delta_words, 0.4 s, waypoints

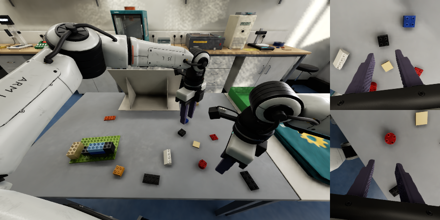R 196 380 163, 0 100 1, 61 -1 79, 45. L 101 367 362, 1 100 0, 72 0 69, 45. Base. Head 16 41. Camera 496, 0 66 75, 100 0 0

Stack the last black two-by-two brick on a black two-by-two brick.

L left 10 down 97 away 7 ccw 1 B500500500 E500500
